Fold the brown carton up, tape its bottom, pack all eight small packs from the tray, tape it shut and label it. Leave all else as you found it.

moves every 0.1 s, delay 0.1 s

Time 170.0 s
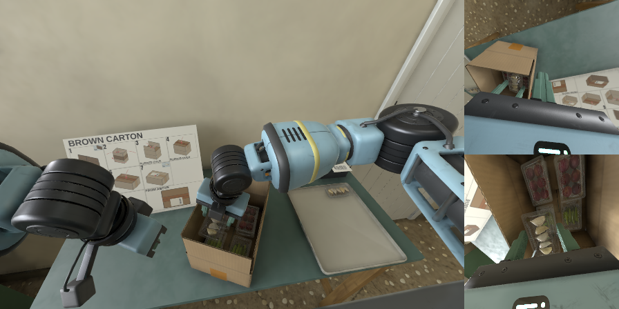C540 R490622320483598513593520470058e575549317 L459599296508597522405501533000e378545274 E491540

R494545497
R496535498501500502500
R497524499501500502508
R499513500
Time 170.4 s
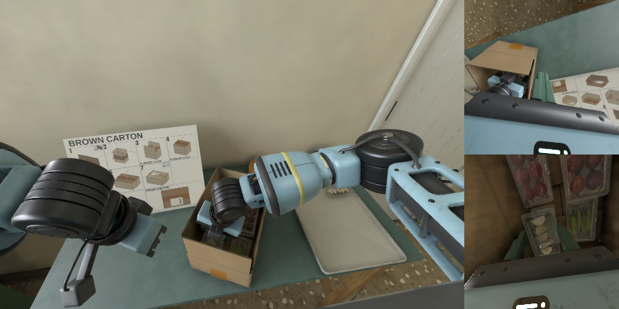C540 R488640320480597514592524470058e572562317 L459599297508597522406500533000e379545275 E491540

hold
hold
R501497500
R502483500500500499500
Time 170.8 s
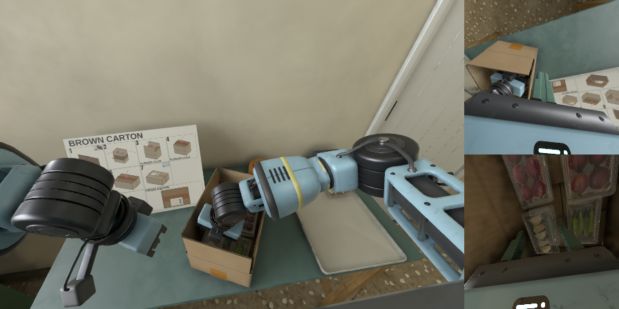C540 R487642320479597514592524470066e572564317 L459599297508597522406500533000e379545275 E491540

R504467501499500498500
R506452503499500498500
R507444503499500497500e508464501
R508439503499500497500e507460500
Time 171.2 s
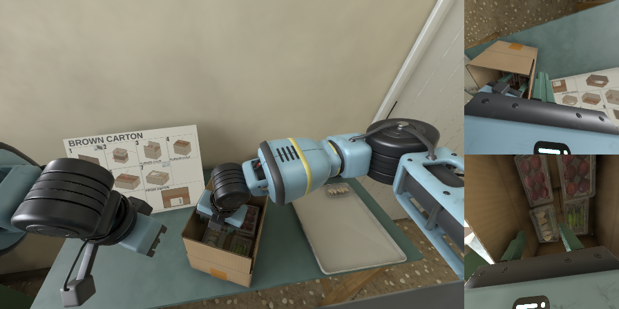C540 R489626321482597514593522470066e574556317 L459599297508597522406500533000e379545275 E491540

R510441503499501497500
R521453508498504497500
R534468514498508498500
R547484520498512498500
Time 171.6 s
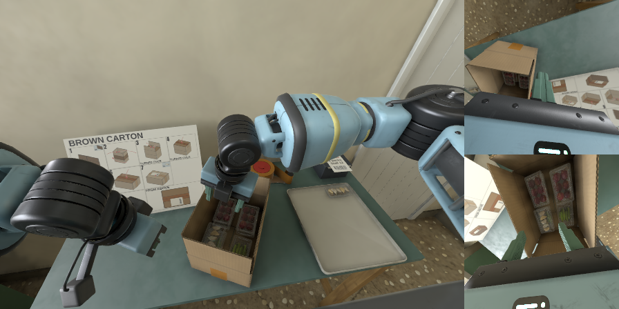C540 R497603324486598513592517466066e580541316 L459599297508597522406501533000e379545275 E491540

R555494524498515498500e543496485
R558499526498516498500e543498482
R559499525497516498500e541500481
R559500525497517498500e536502481
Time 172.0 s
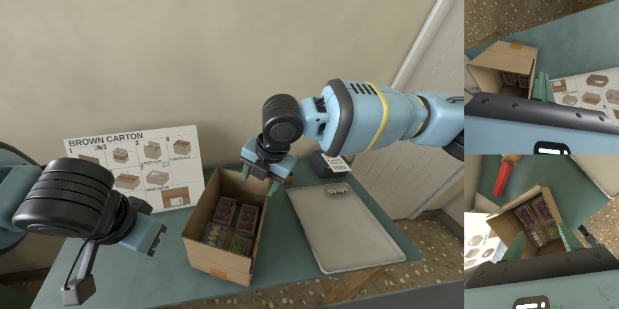C540 R521600334492599512583514445066e598539310 L459599297508597522406500533000e378545275 E491540

R558499525498517498500e533503480
R558500525499516498500e529503480
R557505524498516498503e525504482
R556511523498515498500e520506485
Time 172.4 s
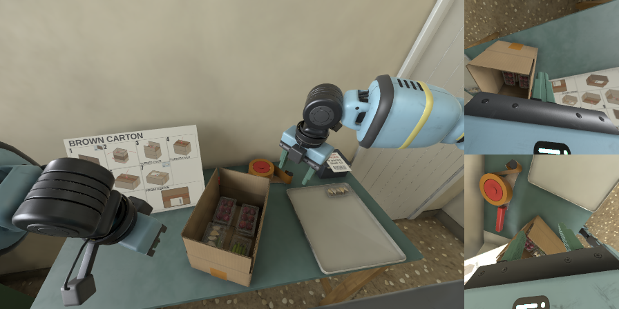C540 R543600344496599511569510428066e613541301 L459599297508597523406500533000e378545275 E491540

R554515524498515498500
R553522523498515498500
R552527522499514498500
R551530521499514498500
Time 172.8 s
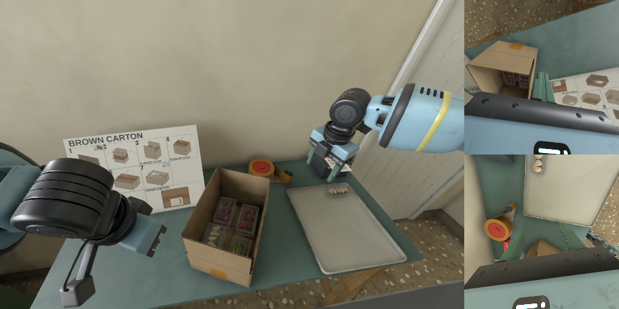C540 R570608355501600507548505413069e621544295 L459599296508597522406501533000e378545275 E491540

R550531521499514498500e502509498
R550531522499514498500
R550531522499514498500
R550532521498514498500
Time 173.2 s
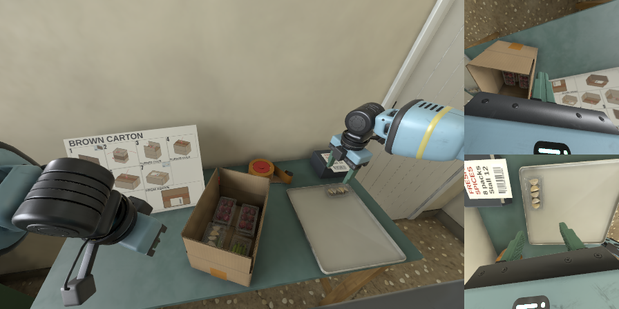C540 R592622365505600504529502404069e622549294 L459599297508597522406500533000e378545275 E491540

R546529520499513499500
R527517513500508499500
R509505505
R499499501
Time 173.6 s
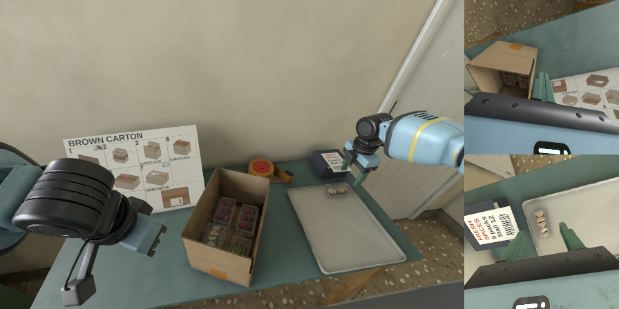C540 R608632371507600501513500401069e618556297 L459599297508597522406500533000e378545275 E491540

hold
R499503500501500500500
R499515500506500501500
R498527499510500502500e512506488
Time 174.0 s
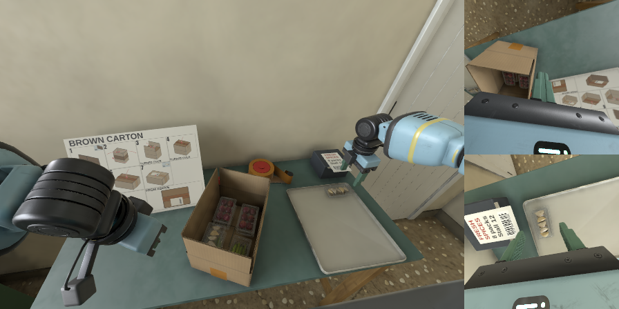C540 R608633371507600503514502401069e618556297 L459599297508597522406500533000e379545275 E491540

R498531499510500501500
R499528500508500501500
R499525502505500501500
R499523503
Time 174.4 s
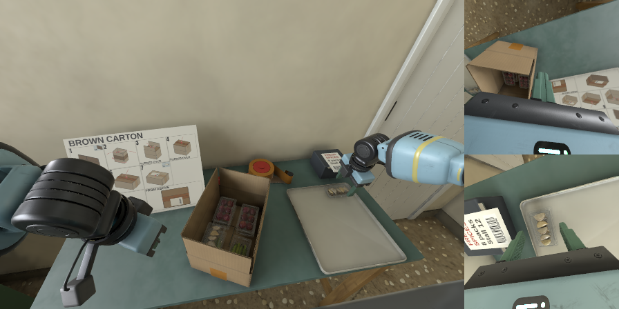C540 R607646371505599516513515402069e622560294 L459599297508597522406500533000e378545275 E491540

R498520504
R499517503500500500486
R500510501
hold
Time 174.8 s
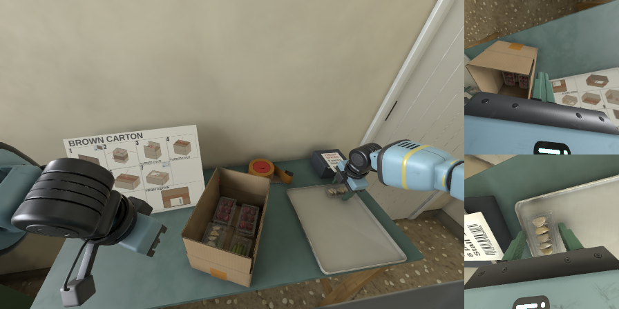C540 R607654372505599517513516402059e619564295 L459599297508597522406500533000e379545275 E491540

hold
R501498500
R501487498
R500472496
R499456493e516476489
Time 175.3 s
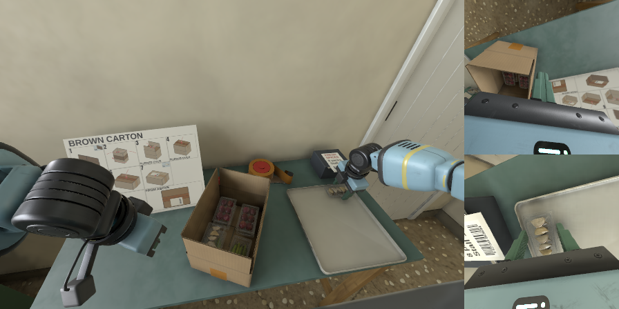C540 R607652371505598517513516402058e620563295 L459599297508597522406501533000e378545274 E491540

R496446490499498500500e517473486
R484446486498495499500e514477487
R470451483498491498500e508480492
R459458481497488497500
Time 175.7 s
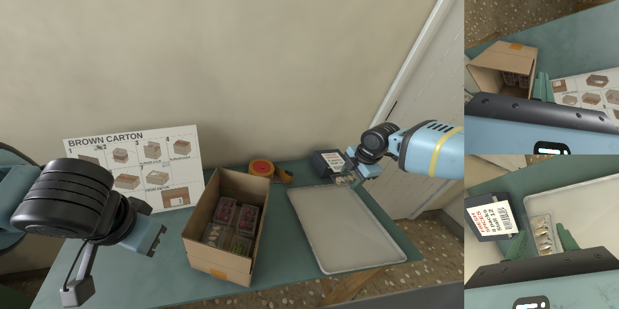C540 R604630367505599516517515403058e627553289 L459599296508597523406500533000e378545275 E491540

R451461480496486497500
R448465479495485497500
R448465479495484497500
R447468478495484497500e484484515
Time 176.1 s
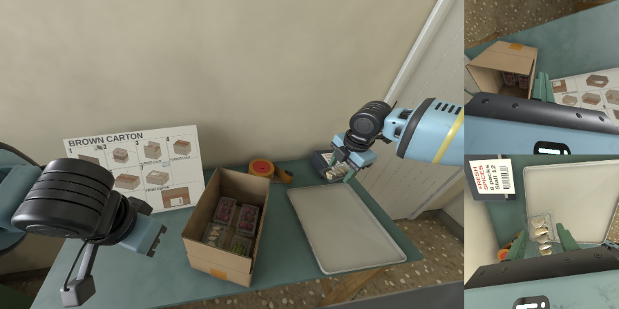C540 R584613359507599513537509407058e626547290 L459599297508597522406500533000e379545275 E491540

R445473476496484497500e480484518
R444480475496484497500e477487520
R443489474495483497500e472490523
R442494473495482497500e467491524
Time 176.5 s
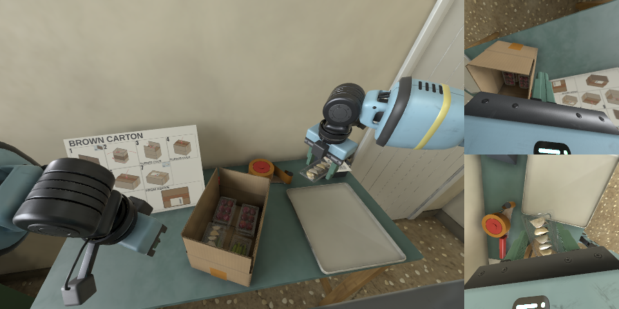C540 R561602349509599509558502419058e618541298 L459599297508597522406500533000e379545275 E491540

R442498471495482496500
R442501471495483496500
R442502471495483497500
R441502471496483497500e449496521
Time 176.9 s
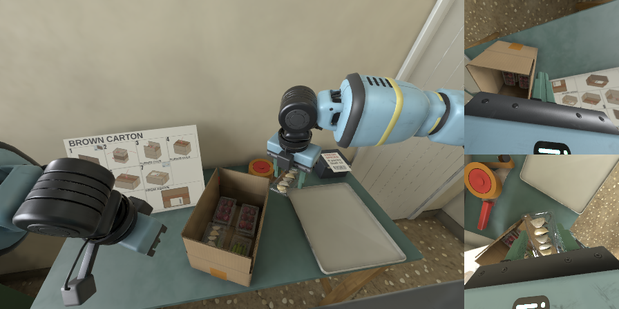C540 R536600336513599505578493437058e601538308 L459599297508597522406500533000e378545275 E491540

R442501471496482497500e444495518
R442501471495482497500e442498514
R446501473496484497500e444500509
R467501483498490498500
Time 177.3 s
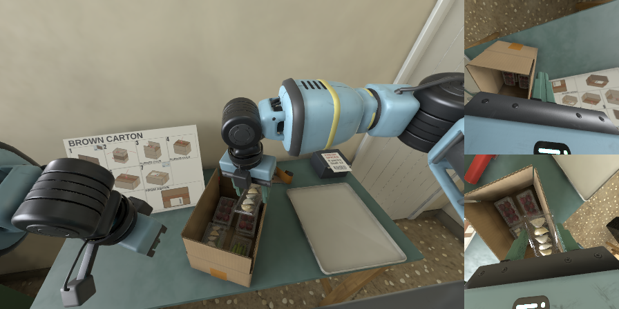C540 R510600323517598502591485461058e577537316 L459599297508597522406500533000e379545275 E491540

R489500494
hold
hold
hold
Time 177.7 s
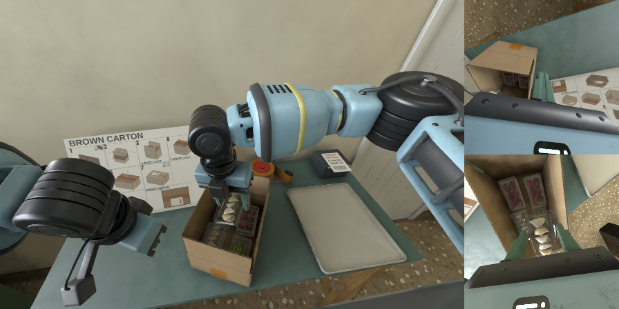C540 R501601319519598502594482470058e568537317 L459599297508597522406500533000e378545275 E491540

hold
R502527497499500499500
R505554494499500498500
R506565493499500497500e493533503
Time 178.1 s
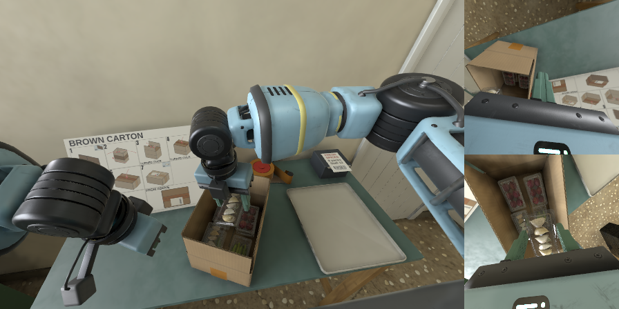C540 R502602319519598502594483469058e568539318 L459599297508597522406500533000e379545275 E491540

R505561494499500497500e491530501
R504555494e492530500
R503547495500500498500
R503535496
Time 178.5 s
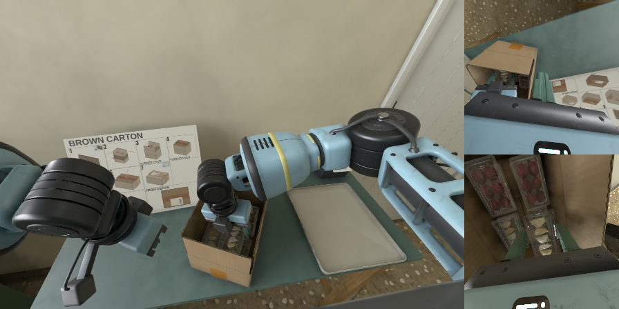C540 R504629316523597500593478470058e565554318 L459599297508597522406500533000e379545275 E491540

R502524497500500499508
R501512499
hold
R500500500
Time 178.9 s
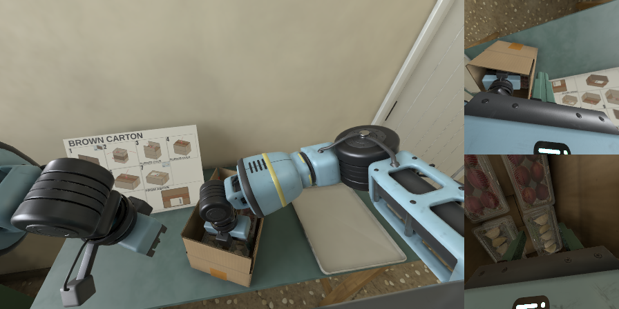C540 R505643314526597499592475470066e562561318 L459599297508597522406500533000e378545275 E491540

R500497500
R499484502500500501500
R497468504500500502500
R497454505501500502500e507472502
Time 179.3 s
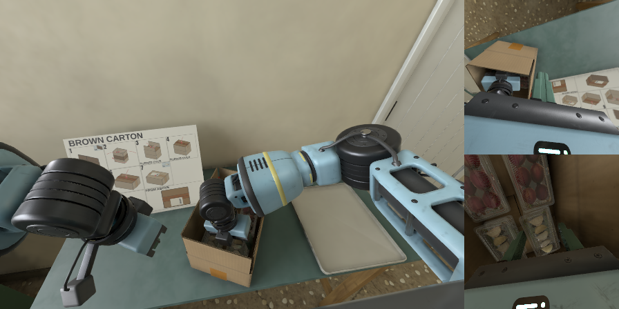C540 R505640314525597500592476470066e563559318 L459599297508597522406501533000e379545275 E491540

R496446506501500502500e507467501
R495442506501500502500e507467499
R497442506500500503469e509469498
R506451506500500504500e519475497
